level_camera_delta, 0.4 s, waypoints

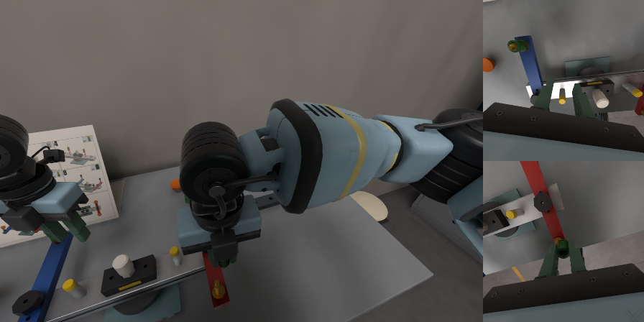R -31 341 171, 0 100 0, 97 0 25, 20. L -335 351 220, 0 100 -1, 100 0 0, 34. Base. Camera 540, 0 61 79, 100 0 0

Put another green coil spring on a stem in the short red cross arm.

R487509480500491500481 L500500500 B500500500
